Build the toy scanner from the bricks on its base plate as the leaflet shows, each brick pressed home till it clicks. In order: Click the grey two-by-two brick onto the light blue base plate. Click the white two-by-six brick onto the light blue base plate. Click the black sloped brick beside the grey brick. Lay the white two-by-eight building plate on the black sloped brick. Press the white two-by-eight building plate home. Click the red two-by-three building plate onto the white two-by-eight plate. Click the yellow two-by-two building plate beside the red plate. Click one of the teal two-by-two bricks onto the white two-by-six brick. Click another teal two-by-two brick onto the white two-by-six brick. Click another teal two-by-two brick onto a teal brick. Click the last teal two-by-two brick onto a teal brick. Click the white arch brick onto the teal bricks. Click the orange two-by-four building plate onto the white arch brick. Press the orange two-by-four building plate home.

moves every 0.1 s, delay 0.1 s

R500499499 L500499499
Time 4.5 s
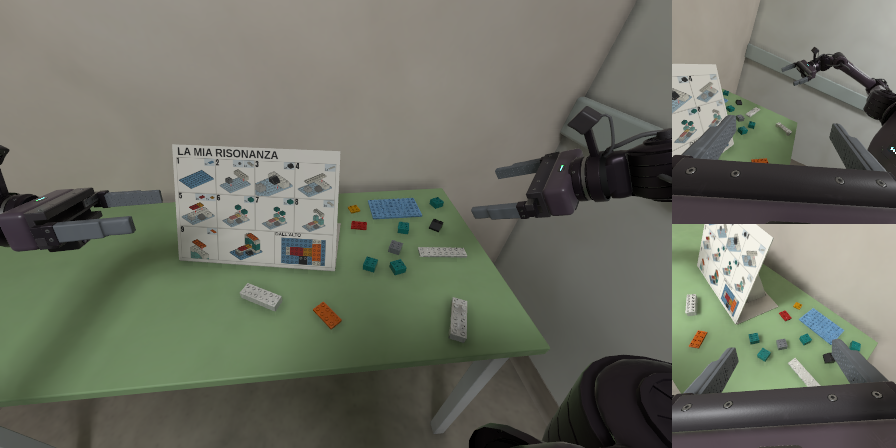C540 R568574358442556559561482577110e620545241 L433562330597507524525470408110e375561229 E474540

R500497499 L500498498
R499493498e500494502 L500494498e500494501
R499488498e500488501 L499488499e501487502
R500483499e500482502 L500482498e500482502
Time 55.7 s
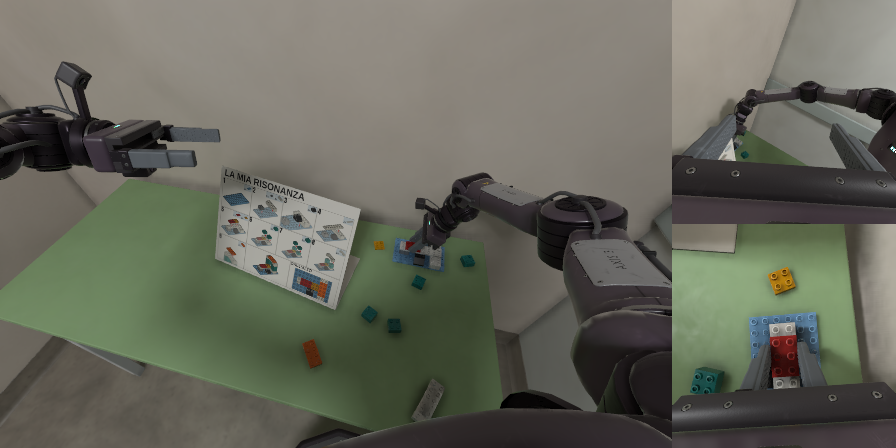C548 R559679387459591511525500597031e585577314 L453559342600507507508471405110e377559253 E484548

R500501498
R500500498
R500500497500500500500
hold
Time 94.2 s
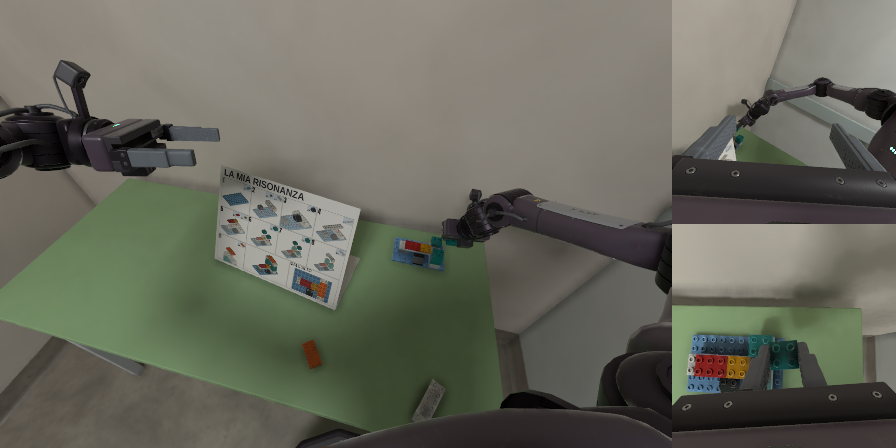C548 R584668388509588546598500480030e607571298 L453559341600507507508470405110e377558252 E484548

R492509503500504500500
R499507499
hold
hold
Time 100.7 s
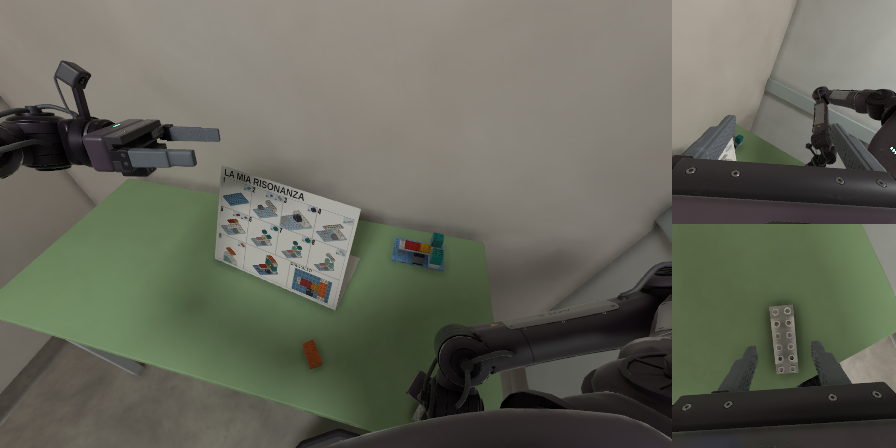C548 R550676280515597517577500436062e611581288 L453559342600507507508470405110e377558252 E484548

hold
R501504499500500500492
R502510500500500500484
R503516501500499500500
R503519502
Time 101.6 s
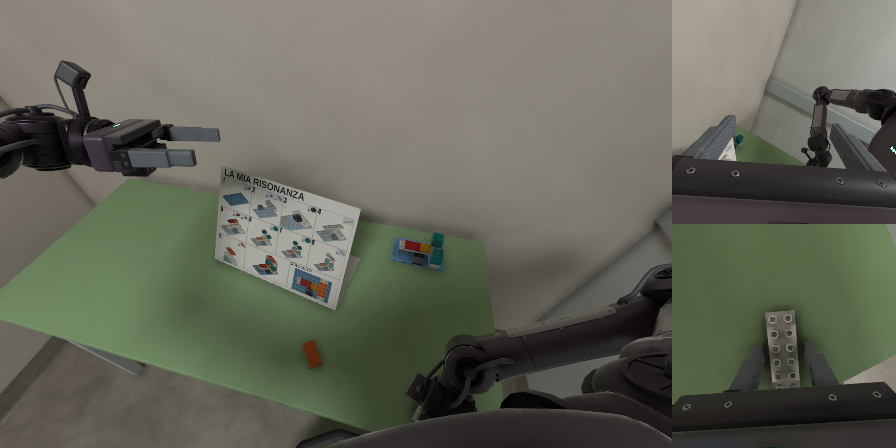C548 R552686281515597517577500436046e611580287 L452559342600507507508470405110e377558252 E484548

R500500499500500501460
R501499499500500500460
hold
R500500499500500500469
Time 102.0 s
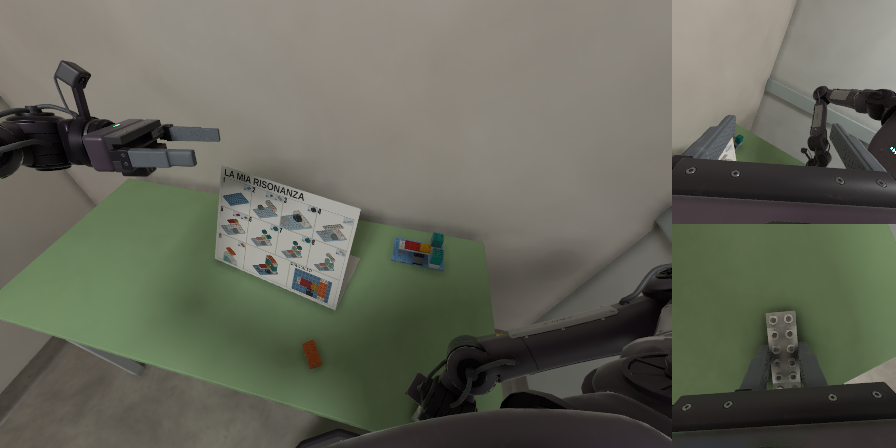C548 R552686281514597517577500437031e611580287 L453559342600507507508470405110e377558252 E484548

hold
R500499499
R501491499
R502482502
R505477518500498500500
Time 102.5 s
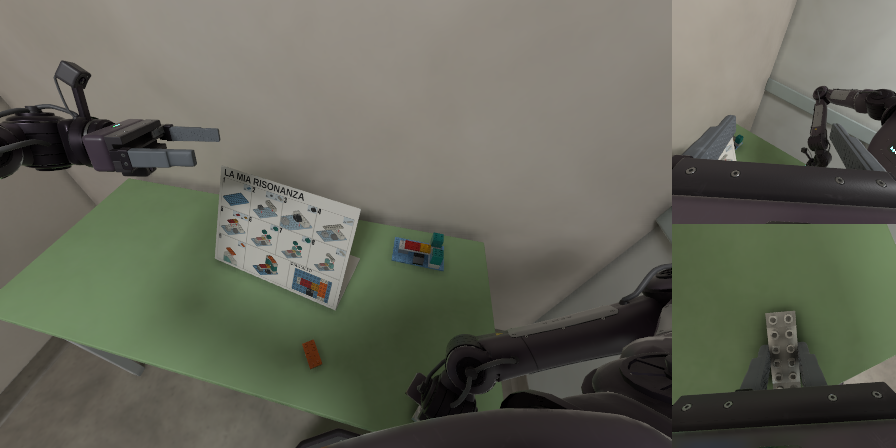C548 R552683281514598517577500436030e612578286 L453559342600507507508470405110e377558252 E484548

R509476535500495500500
R514481548500494499500
R515487556500493499500
R515490559500493500500
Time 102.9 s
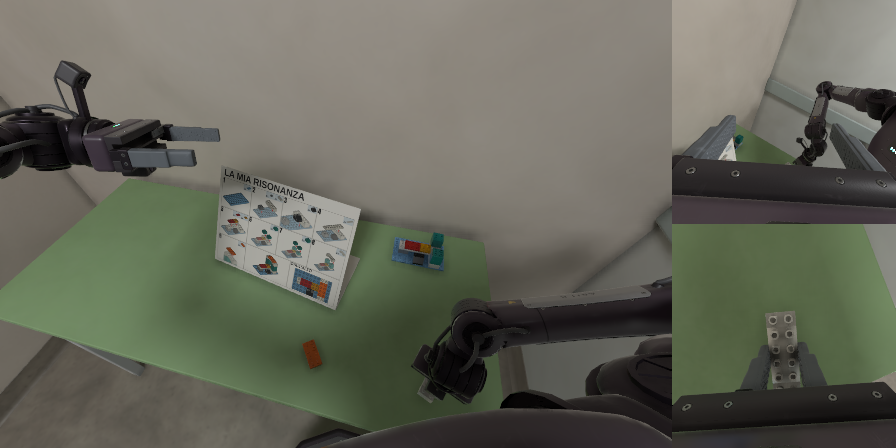C548 R556674298513597518582500442030e616570286 L452559342600507507508470405110e377558252 E484548

R516490559501493500500
R515490558501493500500
R515490558501493500500
R515491559500493500500
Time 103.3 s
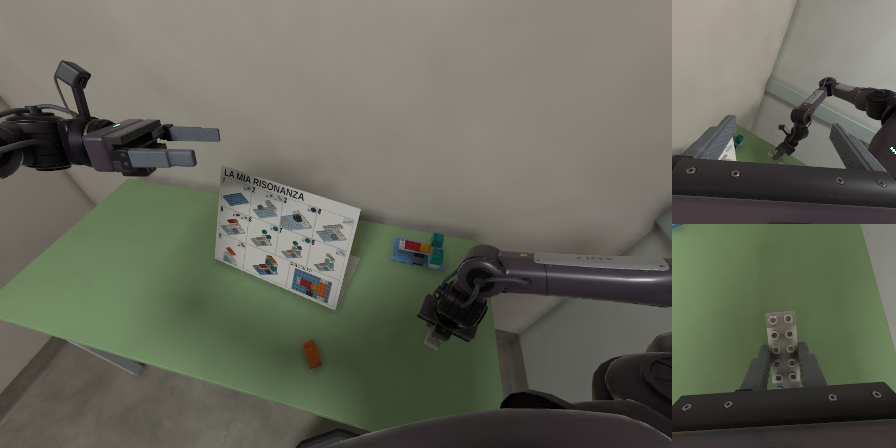C548 R562671322511597519587500450030e617566285 L453559342600507507508470405110e377558252 E484548

R514491559500493500500
R514490559501493500500e490500516
R515489558501492500500
R515489558501492500500
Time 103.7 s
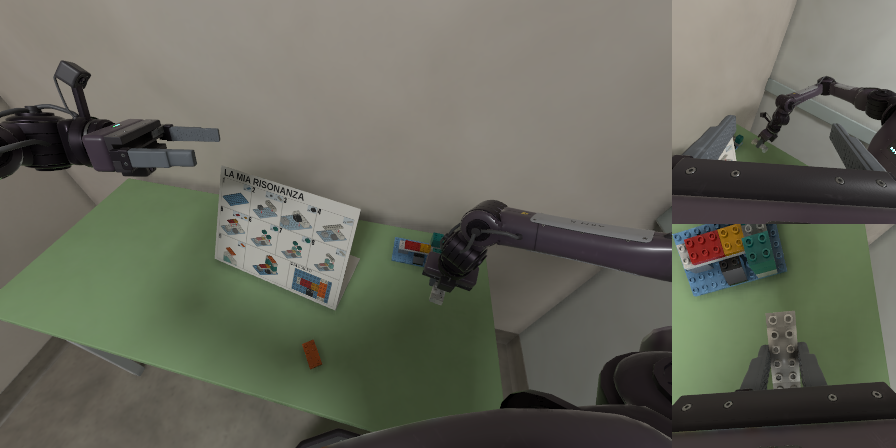C548 R569666351509597521592500462030e612566292 L453559341600507507508470405110e377558252 E484548

R515490557500493500500
R514492555501494500500
R512496549501494500500
R508506531
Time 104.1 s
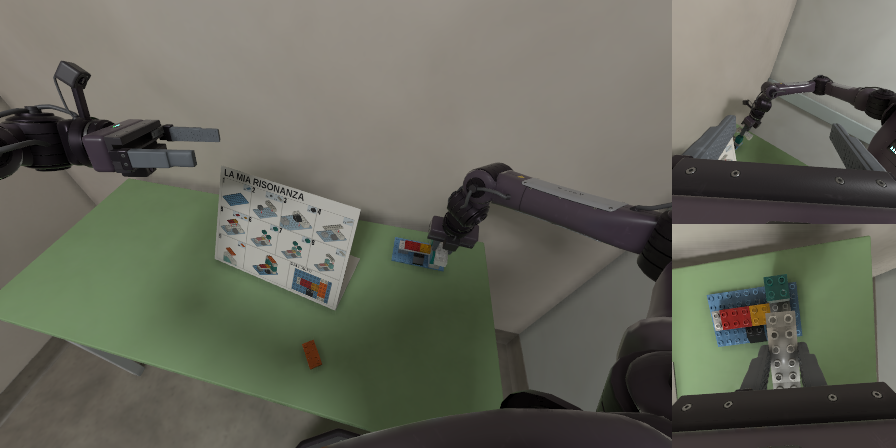C548 R576663376506598521596501472030e604569301 L453559341600507507508470405110e377558251 E484548

R503513512501498499500
R501509501
R501502498
hold
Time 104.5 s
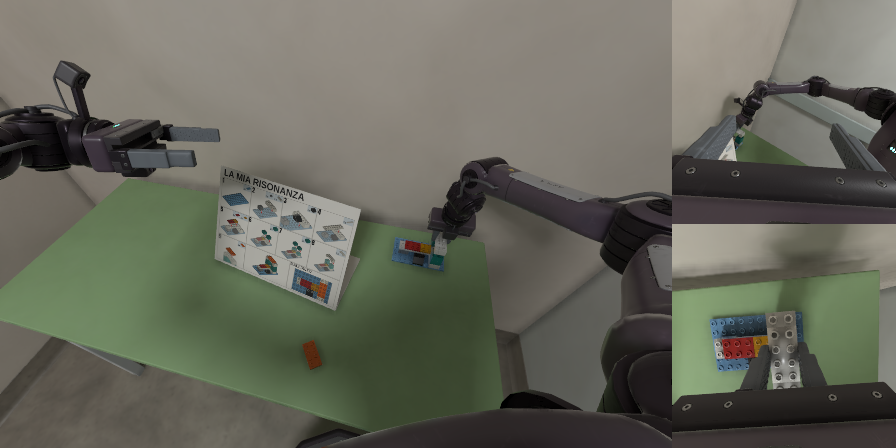C548 R578667382506597522597500475030e601570303 L453559341600507507508470405110e377558251 E484548

hold
hold
hold
R498499498
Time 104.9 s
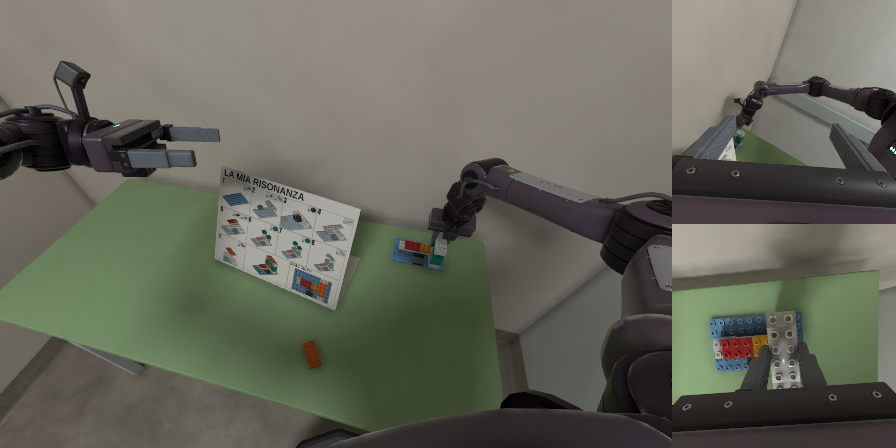C548 R578667382506597522597500475030e601570303 L453559341600507507508470405110e377558251 E484548

R498498498
hold
hold
hold
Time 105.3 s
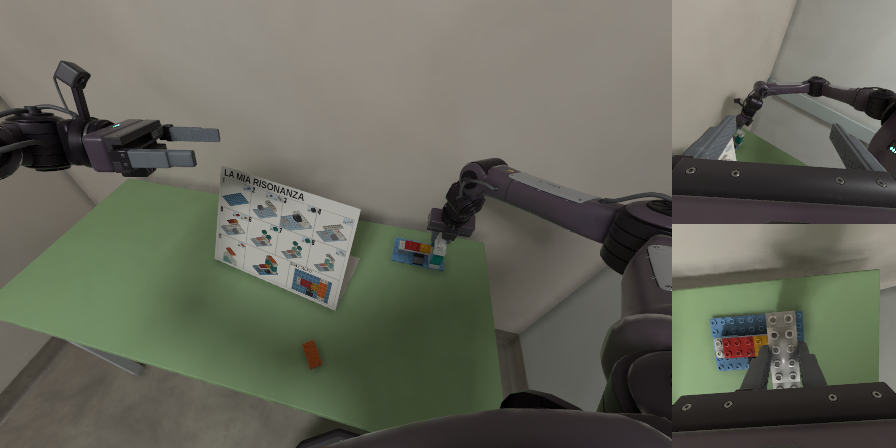C548 R577667382506597522597500475030e601570303 L453559341600507507508470405110e377558251 E484548

R500502499
R500504499
R500504499
R500502499
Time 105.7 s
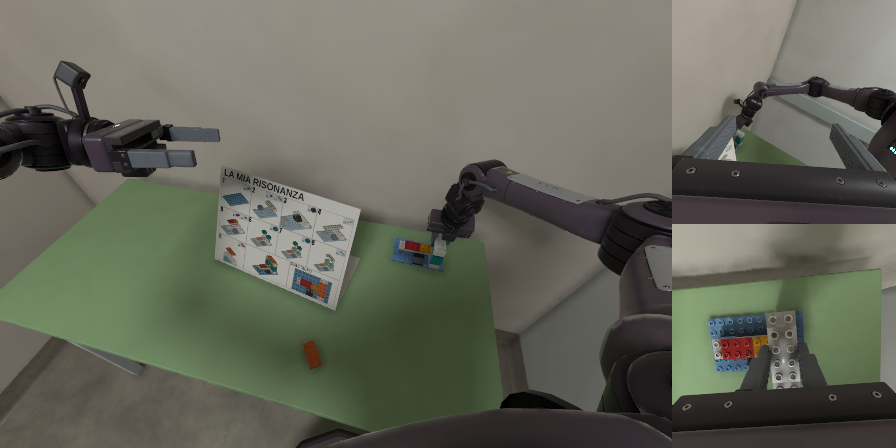C548 R577669383506597522597500475030e600571304 L453559341600507507508470405110e377558251 E484548

R500501499
R500501498
R500504499500500500500
R500507499
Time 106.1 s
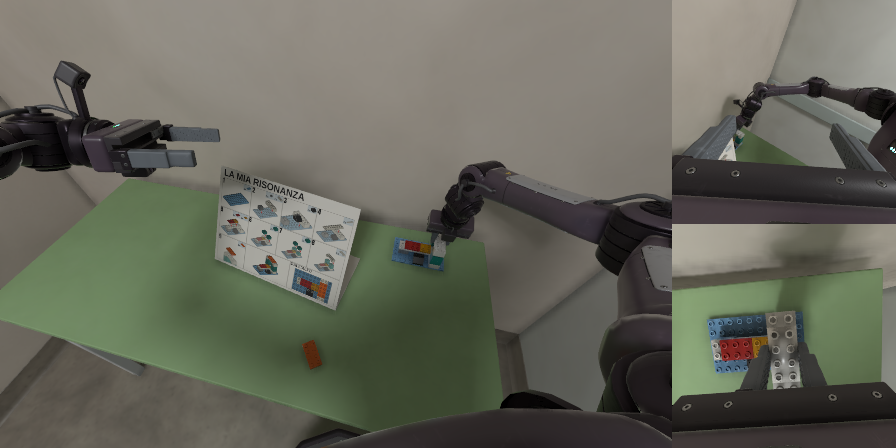C548 R578669383506597521597500475030e600571305 L453559341600507507508470405110e377558252 E484548

R500510499
R500511499
R500512499500500501500
hold
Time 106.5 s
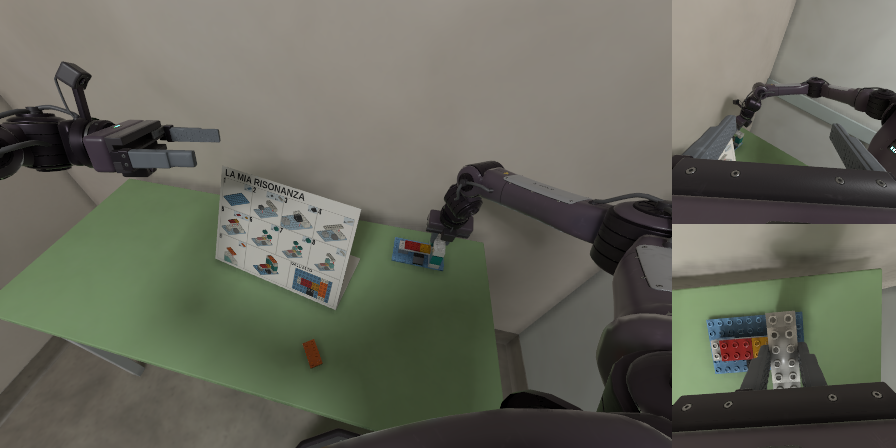C548 R578669384506597522597499475030e599572306 L453559342600507507508471405110e377559253 E484548

R501508499
R500505498
hold
hold
